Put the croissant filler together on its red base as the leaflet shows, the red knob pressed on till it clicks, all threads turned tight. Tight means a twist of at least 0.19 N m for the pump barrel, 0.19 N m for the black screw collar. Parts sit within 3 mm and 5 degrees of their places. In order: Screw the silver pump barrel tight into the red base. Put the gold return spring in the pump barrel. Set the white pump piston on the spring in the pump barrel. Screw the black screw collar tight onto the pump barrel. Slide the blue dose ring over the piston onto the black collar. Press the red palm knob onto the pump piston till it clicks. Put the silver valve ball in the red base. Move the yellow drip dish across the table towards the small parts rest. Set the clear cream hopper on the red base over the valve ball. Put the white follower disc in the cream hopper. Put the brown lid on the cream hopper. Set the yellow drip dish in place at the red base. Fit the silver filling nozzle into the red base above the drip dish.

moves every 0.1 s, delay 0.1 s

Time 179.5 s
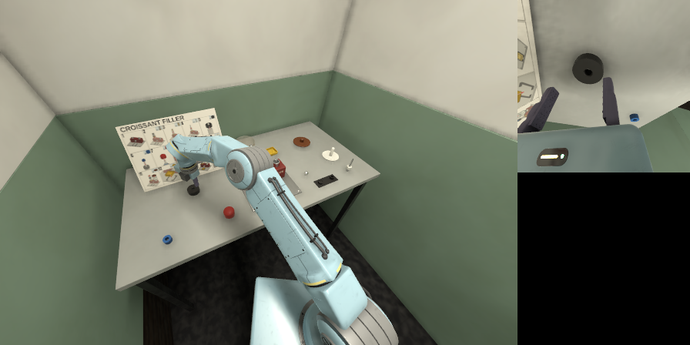C545 R428646378499600499587500451072e493574332 E505545

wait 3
R500502499
R500507498
R499514498
R498520498501500500500
R499521498
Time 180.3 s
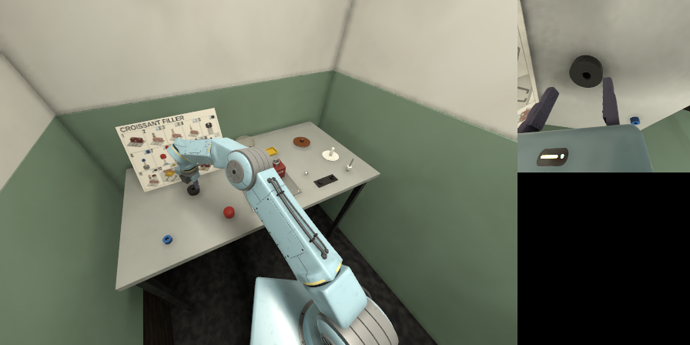C545 R428650377499600500587500451072e492575332 E505545

R500518499
R500512500
R499506500500500500488
R499502501
R498501502
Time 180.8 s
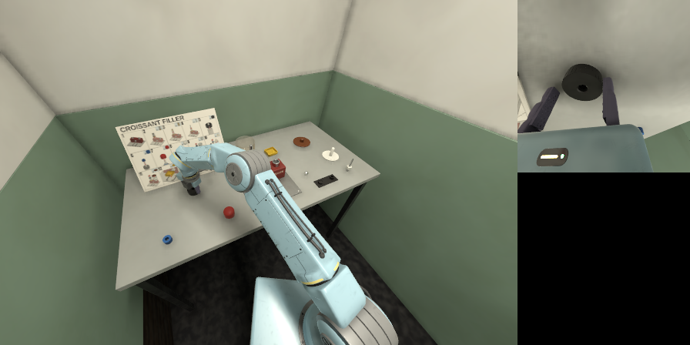C545 R428657377500600500587501450067e491578333 E505545

hold
hold
R500499500
R500499500500500500460
R500500500500500500460
R500500500500500500460
